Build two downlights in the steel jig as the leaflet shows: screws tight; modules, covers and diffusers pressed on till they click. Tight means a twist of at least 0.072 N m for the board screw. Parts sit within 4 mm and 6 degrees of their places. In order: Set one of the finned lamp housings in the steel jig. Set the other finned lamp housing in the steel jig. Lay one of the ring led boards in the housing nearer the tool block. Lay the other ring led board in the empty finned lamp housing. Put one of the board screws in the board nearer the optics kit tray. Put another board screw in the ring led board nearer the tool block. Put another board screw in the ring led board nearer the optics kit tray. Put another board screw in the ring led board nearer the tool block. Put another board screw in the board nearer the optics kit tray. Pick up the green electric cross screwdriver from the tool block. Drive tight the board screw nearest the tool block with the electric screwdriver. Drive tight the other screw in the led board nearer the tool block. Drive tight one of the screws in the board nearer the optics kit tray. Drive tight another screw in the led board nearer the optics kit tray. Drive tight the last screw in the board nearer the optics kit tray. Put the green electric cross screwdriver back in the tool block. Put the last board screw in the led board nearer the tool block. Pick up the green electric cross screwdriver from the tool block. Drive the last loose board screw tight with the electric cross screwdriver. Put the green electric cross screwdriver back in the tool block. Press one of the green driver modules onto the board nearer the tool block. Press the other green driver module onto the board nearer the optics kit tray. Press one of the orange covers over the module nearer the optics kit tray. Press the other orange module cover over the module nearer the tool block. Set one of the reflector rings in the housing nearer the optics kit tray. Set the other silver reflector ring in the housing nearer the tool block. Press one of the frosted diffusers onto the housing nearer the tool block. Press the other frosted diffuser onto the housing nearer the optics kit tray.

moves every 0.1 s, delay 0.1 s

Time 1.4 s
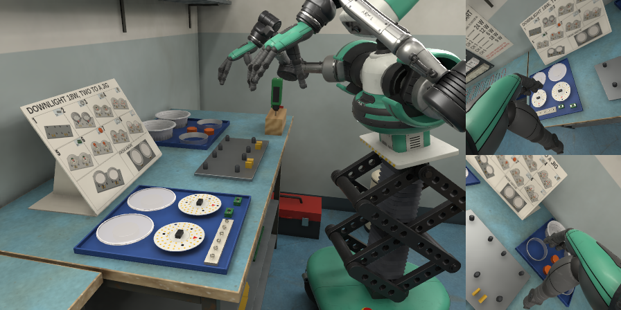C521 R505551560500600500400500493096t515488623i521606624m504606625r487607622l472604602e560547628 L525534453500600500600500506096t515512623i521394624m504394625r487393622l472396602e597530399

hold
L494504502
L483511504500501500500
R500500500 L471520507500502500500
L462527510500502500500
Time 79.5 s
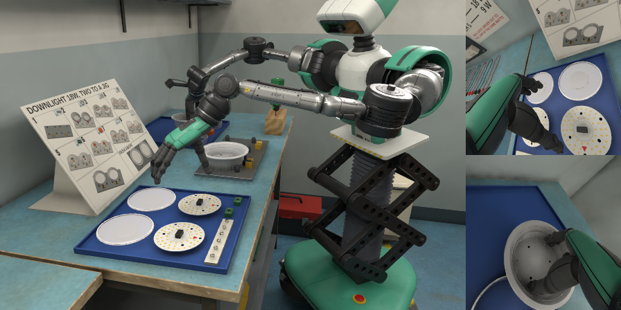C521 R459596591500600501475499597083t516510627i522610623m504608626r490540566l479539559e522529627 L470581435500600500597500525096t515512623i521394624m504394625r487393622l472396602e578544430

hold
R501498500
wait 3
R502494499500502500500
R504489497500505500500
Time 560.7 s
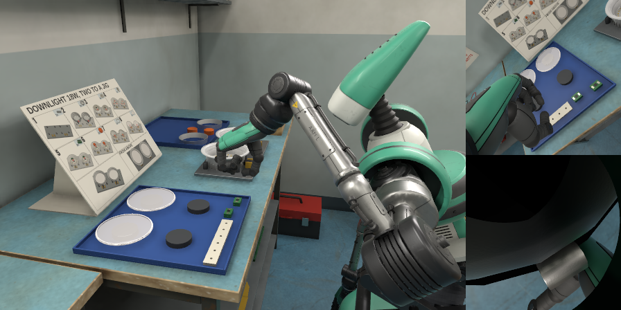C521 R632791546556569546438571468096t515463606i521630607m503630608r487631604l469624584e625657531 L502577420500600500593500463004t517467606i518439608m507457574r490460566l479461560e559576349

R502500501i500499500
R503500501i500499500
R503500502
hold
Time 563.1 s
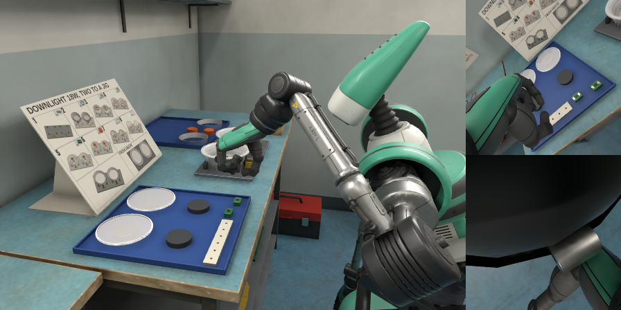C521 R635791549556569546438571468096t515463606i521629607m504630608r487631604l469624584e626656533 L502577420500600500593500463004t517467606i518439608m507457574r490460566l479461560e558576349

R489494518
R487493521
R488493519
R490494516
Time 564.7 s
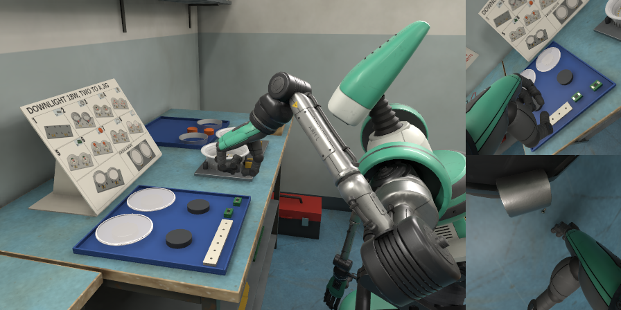C521 R625787560547568556446573457096t515463606i521629607m504630608r487631604l469624584e624653544 L502577420500600500593500463004t517467606i518439608m507457574r490460566l479461560e558576349

R491500497500481497500
R493500497501481498500
R492500497501480498500
R493500496500480497500e493501496
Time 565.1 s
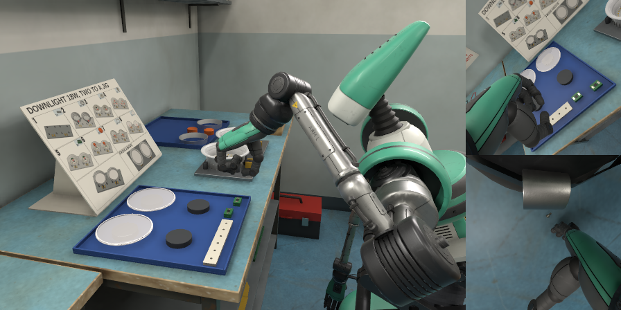C521 R621787559530566569465575444096t515463606i521629607m504630608r487631604l469624584e622654543 L502577420500600500593500463004t517467606i518439608m507457574r490460566l479461560e558576349

R492500496500481497500e492501495
R492500498501481498500e495501496
R493500497501482498500
R493500498501484498500
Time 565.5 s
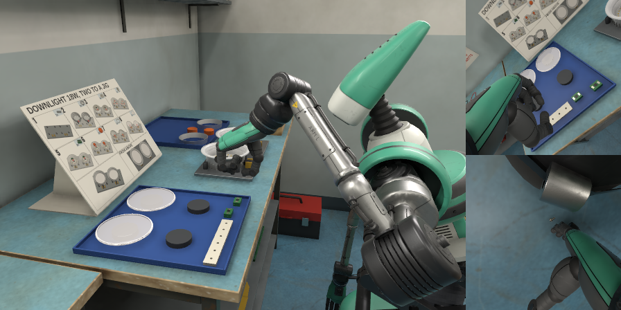C521 R618787558514565575483576437096t515463606i521629607m504630608r487631604l469624584e620654541 L502577420500600500593500463004t517467606i518439608m507457574r490460566l479461560e559576349

R496500499500490499500
hold
hold
hold
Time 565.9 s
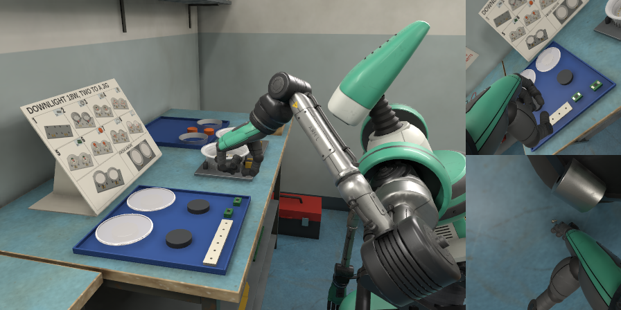C521 R615788557500564577496577436096t515463606i521629607m504630608r487631604l469624584e619654540 L502577420500600500593500463004t517467606i518439608m507457574r490460566l479461560e558576349

R502500496
R505501492
R506501490
R505501491
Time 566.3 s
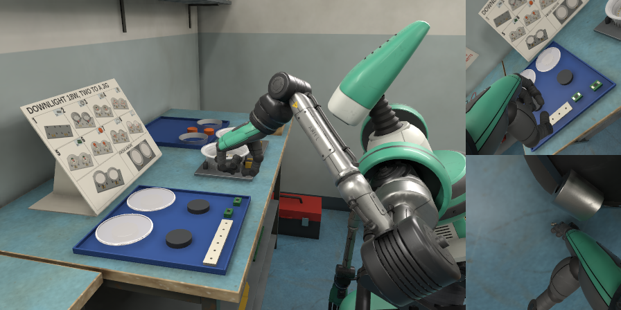C521 R616788556500564577496577436096t515463606i521629607m504630608r487631604l469624584e620654540 L502577420500600500593500463004t517467606i518439608m507457574r490460566l479461560e558576349

R503501494
hold
hold
R500501501
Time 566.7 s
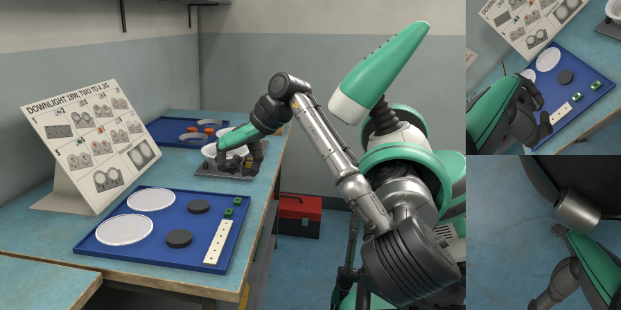C521 R617788553500564577496577436096t515463606i521629607m504630608r487631604l469624584e620655539 L502577420500600500593500463004t517467606i518439608m507457574r490460566l479461560e558576349

R500502501
hold
hold
hold
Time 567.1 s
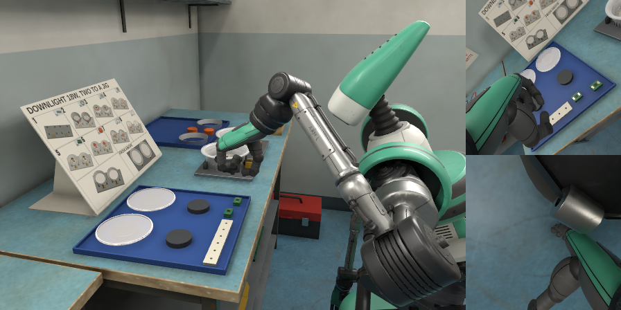C521 R617789553500564577496577436096t515463606i521629607m504630608r487631604l469624584e620655537 L502577420500600500593500463004t517467606i518439608m507457574r490460566l479461560e558576349

R500500500
hold
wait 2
R500500500
R500501500
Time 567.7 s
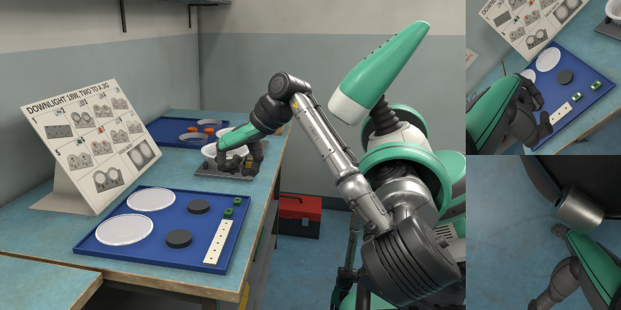C521 R617789553500564577496577436096t515463606i521629607m504630608r487631604l469624584e620655536 L502577420500600500593500463004t517467606i518439608m507457574r490460566l479461560e558576349

hold
Ri500501500
hold
hold
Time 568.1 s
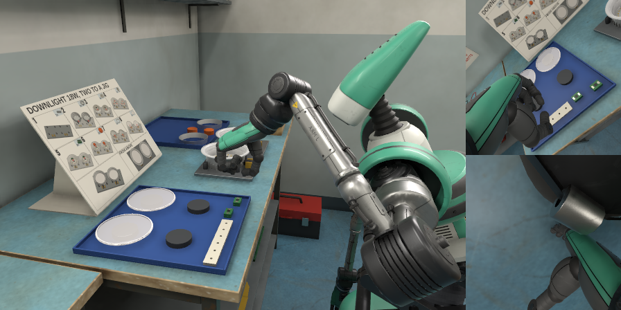C521 R617789553500564576496576436096t515463606i521629608m504630608r487631604l469624584e620656535 L502577420500600500593500463004t517467606i518439608m507457574r490460566l479461560e559576349

Ri500502499
R501500500501500500500
R501500501i500502498
R501500501i500503498
hold
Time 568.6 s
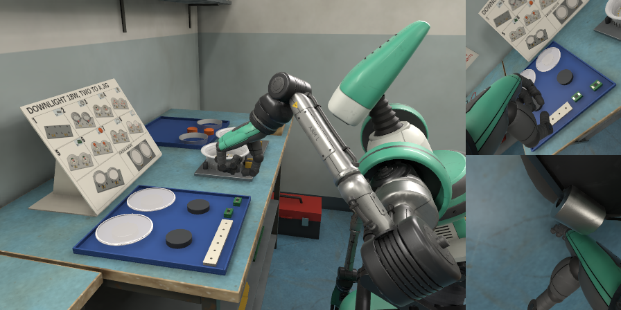C521 R618789553500564576496576436096t515463606i521629608m504630608r487631604l469624584e621655536 L502577420500600500593500463004t517467606i518439608m507457574r490460566l479461560e559576349

hold
hold
R501500501
R502500501i501503498
hold
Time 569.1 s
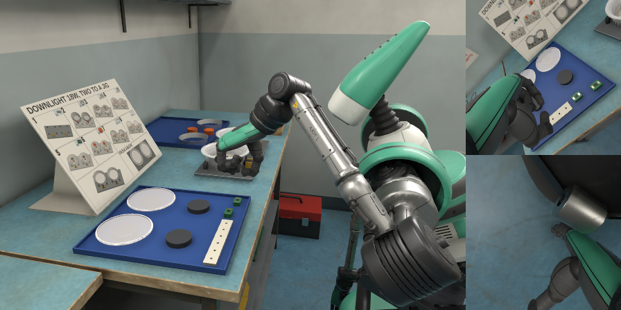C521 R618789554500565576496576435096t515463606i520630607m504630608r487631604l469624584e621655536 L502577420500600500593500463004t517467606i518439608m507457574r490460566l479461560e559576349

hold
Ri502502499
hold
Ri503501499
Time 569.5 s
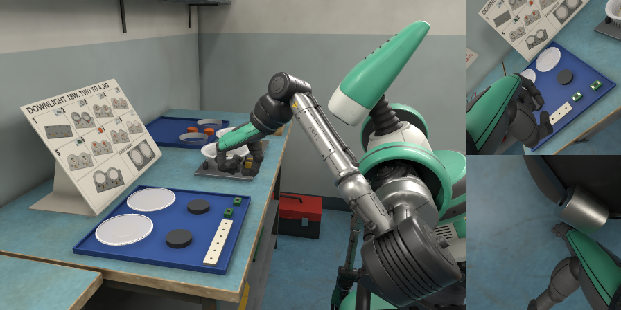C521 R618789554500565576496576435096t515463606i520630607m504630608r487631604l469624584e621655536 L502577420500600500593500463004t517467606i518439608m507457574r490460566l479461560e559576349

R501500501
hold
hold
R501500501
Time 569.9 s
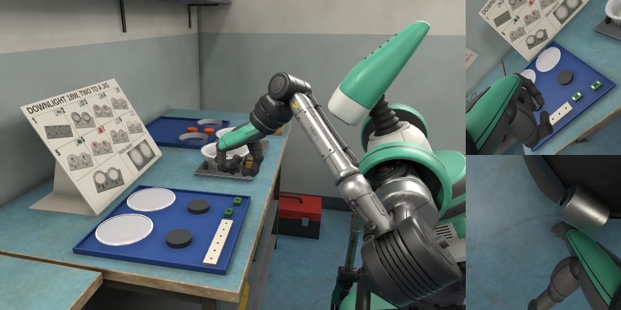C521 R618789554500565576496576435096t515463606i521630606m504630608r487631604l469624584e621655536 L502577420500600500593500463004t517467606i518439608m507457574r490460566l479461560e559576349

Ri502501500
hold
hold
R501500501i502501500
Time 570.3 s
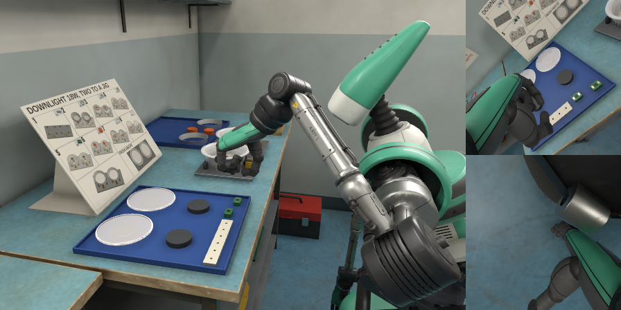C521 R618789554500565576496576435096t515463606i521630606m504630608r487631604l469624584e621655536 L502577420500600500593500463004t517467606i518439608m507457574r490460566l479461560e559576349

hold
R502500501
R502500502
hold
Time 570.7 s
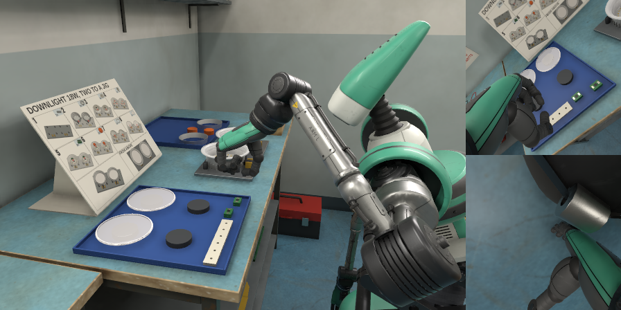C521 R618789554500565576496576435096t515463606i521630607m504630608r487631604l469624584e621655536 L502577420500600500593500463004t517467606i518439608m507457574r490460566l479461560e559576349

Ri502500500
Ri503500500
hold
hold
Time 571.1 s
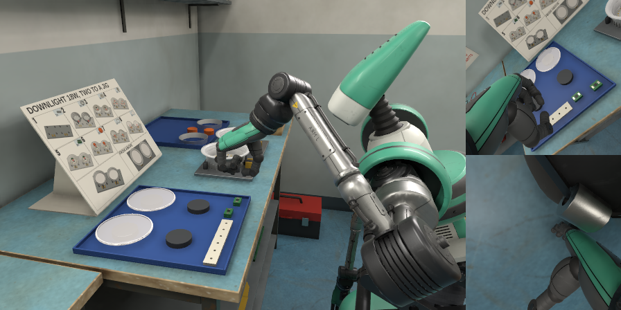C521 R618789554500565576496576435096t515463606i521630607m504630608r487631604l469624584e621655536 L502577420500600500593500463004t517467606i518439608m507457574r490460566l479461560e559576349

R502500502i503500501
hold
R503500502
hold
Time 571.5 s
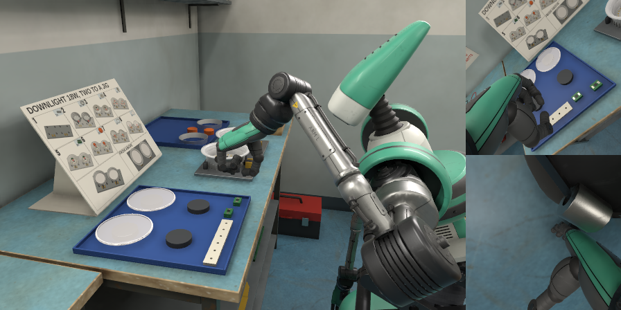C521 R618789554500566575496575434096t515463606i521630607m504630608r487631604l469624584e621655536 L502577420500600500593500463004t517467606i518439608m507457574r490460566l479461560e559576349

hold
hold
R502499503
Ri504500500
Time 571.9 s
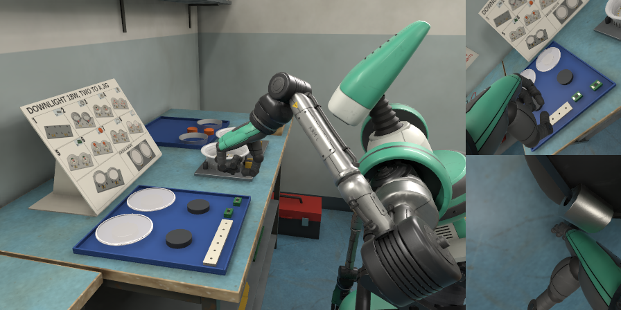C521 R619789554500566575496575434096t515463606i520630607m504630608r487631604l469624584e621655537 L502577420500600500593500463004t517467606i518439608m507457574r490460566l479461560e559576349

R502500503
R501500501i500500499
Ri498500500
Ri497500500
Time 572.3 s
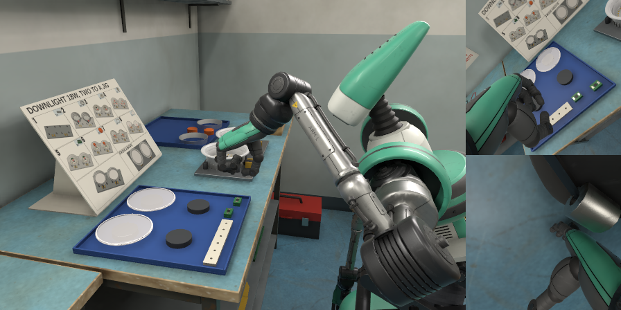C521 R620789555500565576496576436096t515463606i524630607m504630608r487631604l469624584e622656536 L502577420500600500593500463004t517467606i518439608m507457574r490460566l479461560e558576349

hold
hold
hold
hold
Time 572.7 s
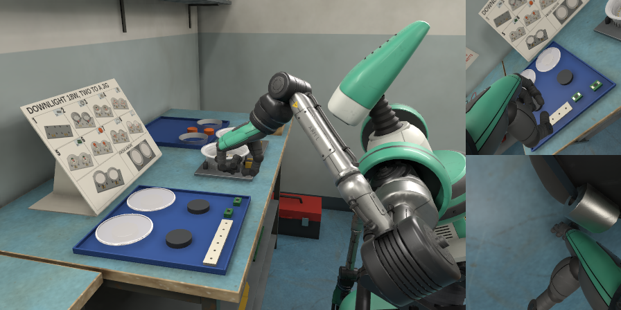C521 R619789555500564577496577436096t515463606i521630607m504630608r487631604l469624584e621656535 L502577420500600500593500463004t517467606i518439608m507457574r490460566l479461560e558576349

R501497501
R501495502
R496494506
R493495508
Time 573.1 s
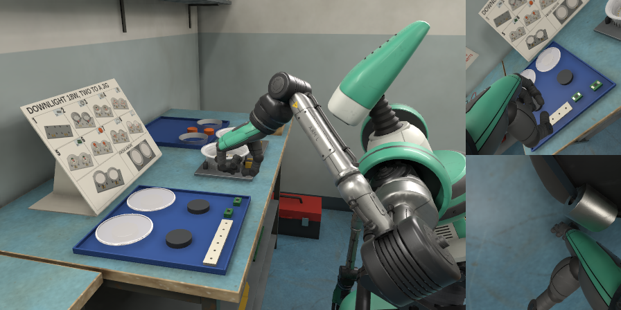C521 R620788556500564577496577436096t515463606i521630607m504630608r487631604l469624584e621655539 L502577420500600500593500463004t517467606i518439608m507457574r490460566l479461560e559576349

R493495509
R496496505
hold
hold
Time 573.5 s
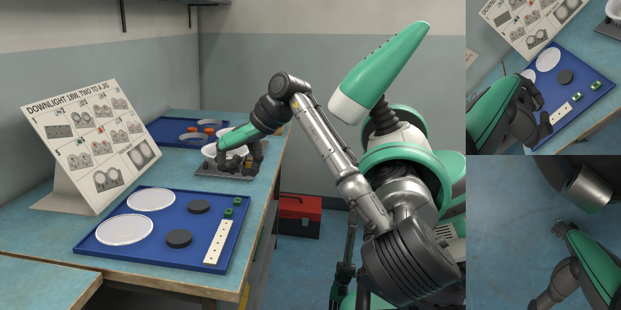C521 R617786559500564577496577436096t515463606i521630607m504630608r487631604l469624584e620653544 L502577420500600500593500463004t517467606i518439608m507457574r490460566l479461560e559576349

R501500500
hold
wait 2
R499502494
R499504487
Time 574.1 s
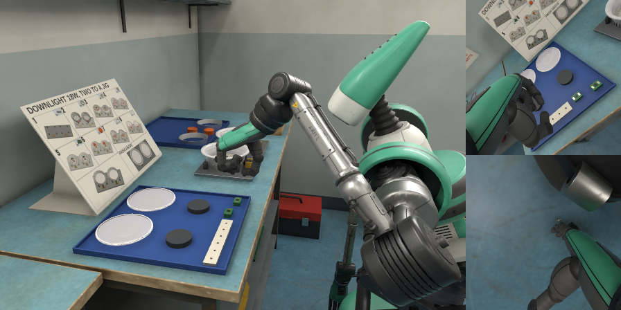C521 R617786559500564577496577436096t515463606i521630607m504630608r487631604l469624584e620653544 L502577420500600500593500463004t517467606i518439608m507457574r490460566l479461560e559576349

R498505483
R499504486
R499502490
hold
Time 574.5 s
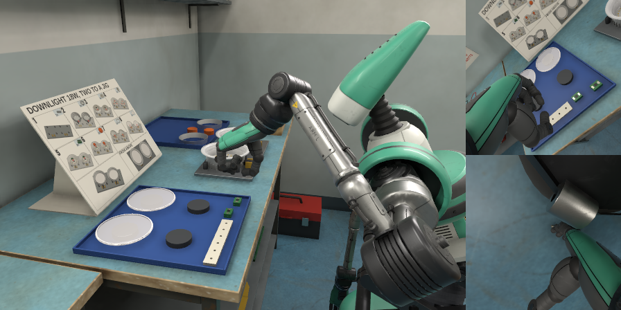C521 R616788554500564577496577436096t515463606i521630607m504630608r487631604l469624584e620655538 L502577420500600500593500463004t517467606i518439608m507457574r490460566l479461560e558576349

hold
R500500501
hold
hold
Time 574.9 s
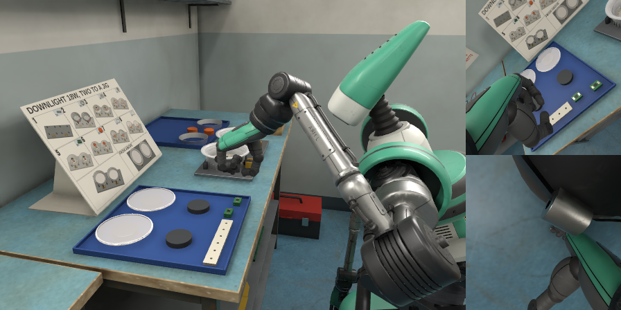C521 R616788552500564577496577436096t515463606i521630607m504630608r487631604l469624584e620655538 L502577420500600500593500463004t517467606i518439608m507457574r490460566l479461560e558576349

R501501499
R501502499
R501502499
hold
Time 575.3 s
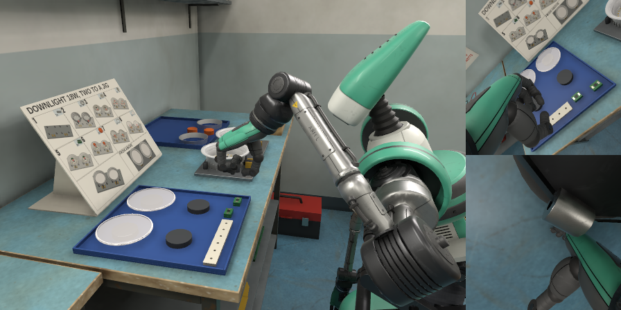C521 R617789552500564577496577436096t515463606i521630607m504630608r487631604l469624584e620655536 L502577420500600500593500463004t517467606i518439608m507457574r490460566l479461560e558576349

hold
hold
R500500500
hold
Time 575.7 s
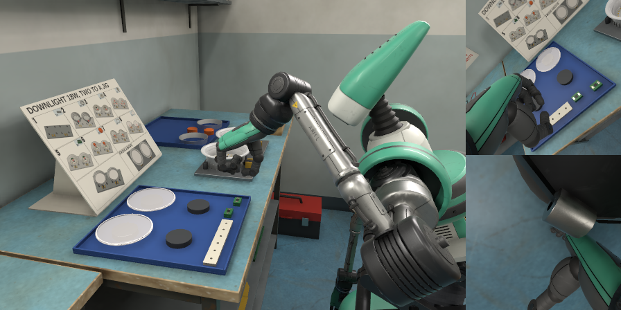C521 R617789552500564577496577436096t515463606i521630607m504630608r487631604l469624584e620656535 L502577420500600500593500463004t517467606i518439608m507457574r490460566l479461560e558576349

hold
hold
hold
hold
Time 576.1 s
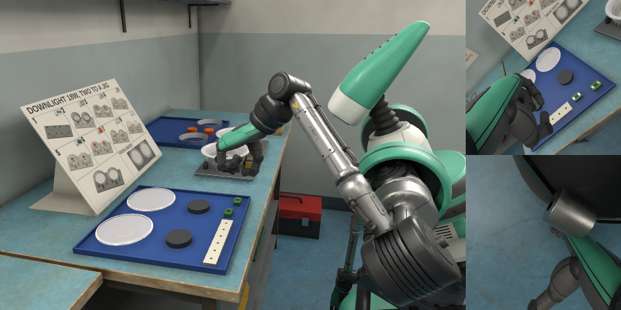C521 R617789552500564577496577436096t515463606i521630607m504630608r487631604l469624584e620656535 L502577420500600500593500463004t517467606i518439608m507457574r490460566l479461560e558576349

hold
hold
R500501501
hold
hold
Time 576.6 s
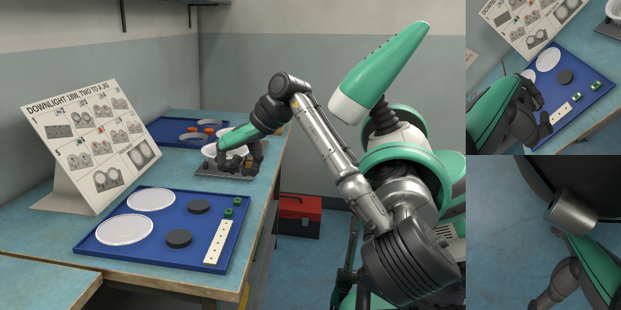C521 R617789552500564577496577436096t515463606i521630607m504630608r487631604l469624584e620656534 L502577420500600500593500463004t517467606i518439608m507457574r490460566l479461560e559576349

hold
hold
hold
R500500501
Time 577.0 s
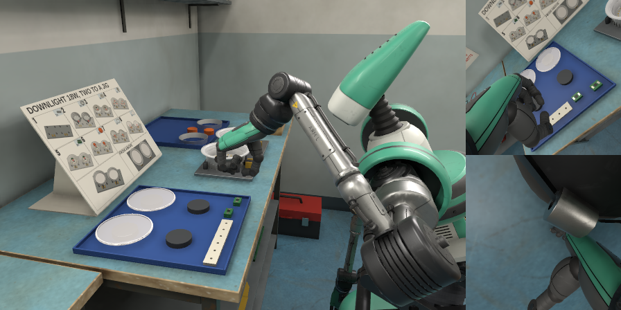C521 R617789552500564577496577436096t515463606i521630607m504630608r487631604l469624584e620656534 L502577420500600500593500463004t517467606i518439608m507457574r490460566l479461560e558576349

hold
hold
hold
hold
R501499501i501500500
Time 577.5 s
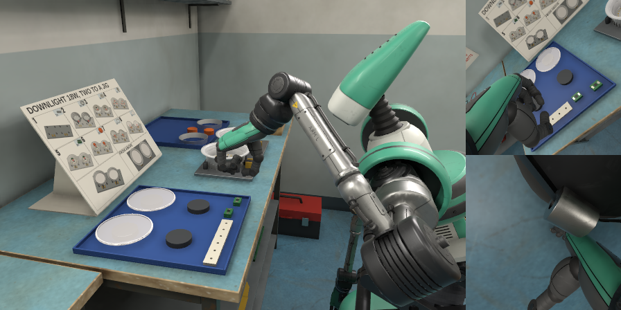C521 R617790552500564577496577436096t515463606i521630607m504630608r487631604l469624584e620656533 L502577420500600500593500463004t517467606i518439608m507457574r490460566l479461560e559576349

R501499502
hold
hold
R501500501
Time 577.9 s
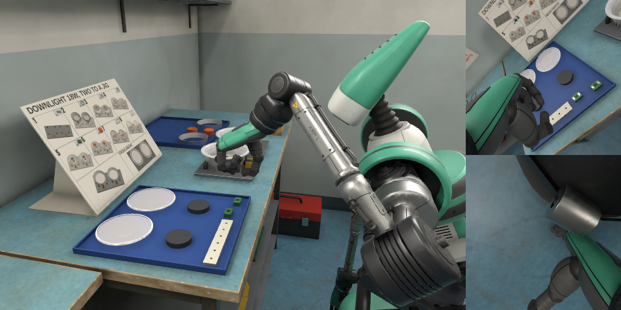C521 R617789553500564577496577436096t515463606i521630607m504630608r487631604l469624584e620656534 L502577420500600500593500463004t517467606i518439608m507457574r490460566l479461560e559576349

R502500501
hold
hold
Ri501499501
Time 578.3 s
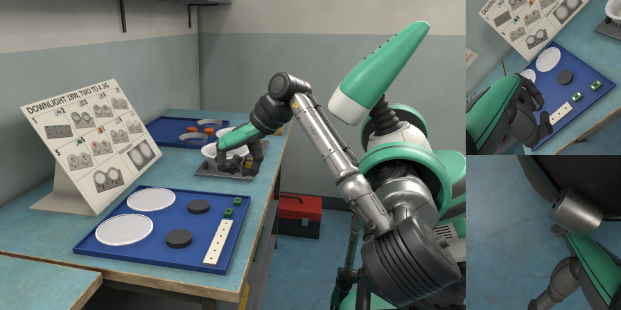C521 R617789553500564576496576436096t515463606i521631606m504630608r487631604l469624584e621656534 L502577420500600500593500463004t517467606i518439608m507457574r490460566l479461560e559576349

hold
Ri501498501
hold
R501499502
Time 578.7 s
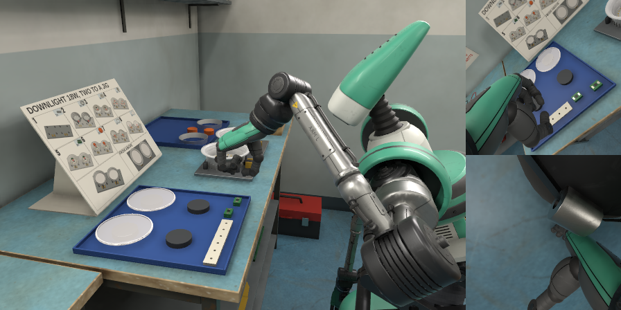C521 R617789553500565576496576435096t515463606i521630607m504630608r487631604l469624584e621656534 L502577420500600500593500463004t517467606i518439608m507457574r490460566l479461560e559576349

hold
hold
R500500501
hold
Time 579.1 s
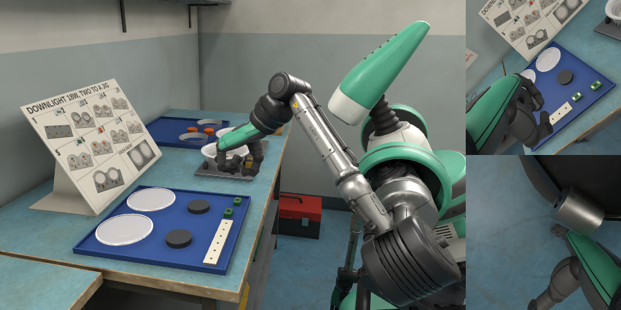C521 R617789553500564576496576436096t515463606i521629607m504630608r487631604l469624584e621656535 L502577420500600500593500463004t517467606i518439608m507457574r490460566l479461560e558576349

Ri501500501
hold
Ri501501500
R501500502
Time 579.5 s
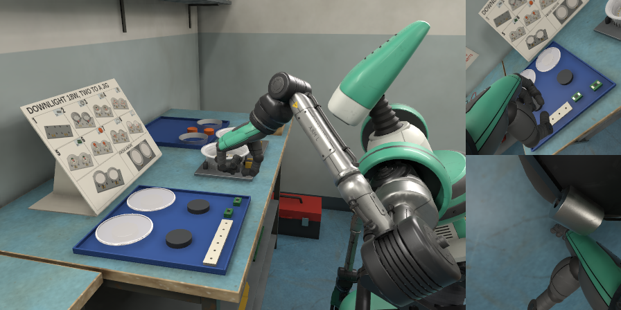C521 R617789553500565576496576435096t515463606i521629607m504630608r487631604l469624584e621656535 L502577420500600500593500463004t517467606i518439608m507457574r490460566l479461560e559576349

R501500503
hold
hold
hold
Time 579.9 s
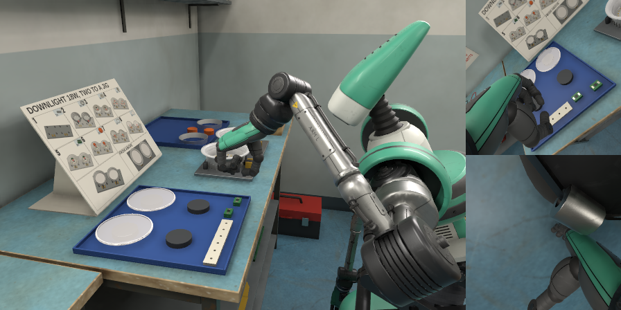C521 R617789553500565576496576435096t515463606i521630606m504630608r487631604l469624584e621656535 L502577420500600500593500463004t517467606i518439608m507457574r490460566l479461560e559576349

R501499502
R502499503
hold
Ri501499502
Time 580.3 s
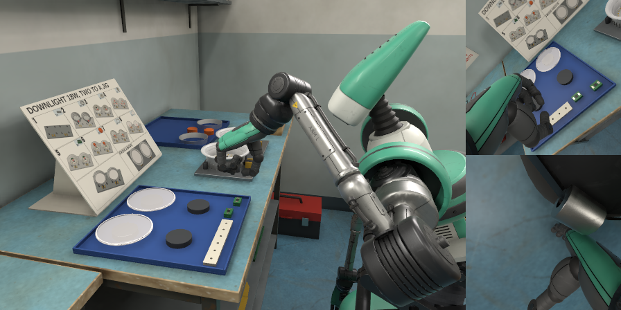C521 R618789553500565576496576435096t515463606i521631606m504630608r487631604l469624584e621656535 L502577420500600500593500463004t517467606i518439608m507457574r490460566l479461560e558576349

hold
Ri500498502
hold
hold
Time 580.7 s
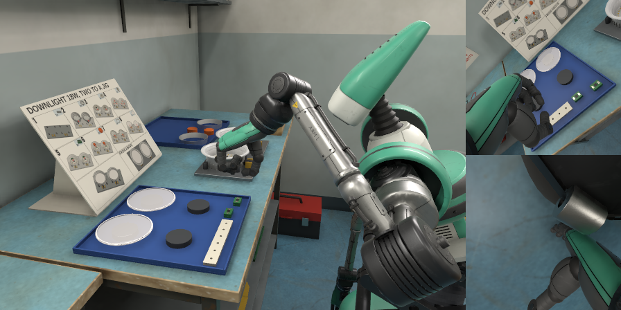C521 R618789553500565576496576435096t515463606i521630607m504630608r487631604l469624584e621655536 L502577420500600500593500463004t517467606i518439608m507457574r490460566l479461560e559576349

Ri500499500
hold
hold
hold
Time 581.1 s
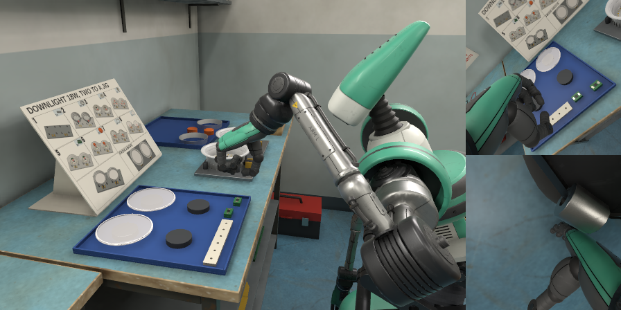C521 R618789554500565576496576435096t515463606i522628608m504630608r487631604l469624584e621656536 L502577420500600500593500463004t517467606i518439608m507457574r490460566l479461560e558576349

Ri499501499
hold
hold
R500500501
